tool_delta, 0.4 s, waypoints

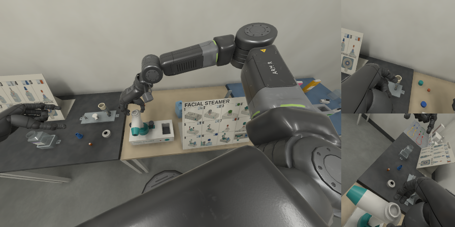R -161 416 309, 1 100 0, -99 1 -12, 46, tips 15 17 124, 24 77 125, 6 78 125, -10 40 66, -22 39 60. L -378 319 214, 57 70 43, 61 0 -79, 54, tips 16 0 125, 15 -93 126, 6 -44 74, -10 -40 66, -22 -39 59. Base. Head -23 54. Camera 688, 0 81 58, 100 0 0

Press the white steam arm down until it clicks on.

R505501501499500501490t500505500i500494500m500494500l500500500 L500500500500500500501t500500500i500500500m500500500r500500499l500500500 B500500500 E500500
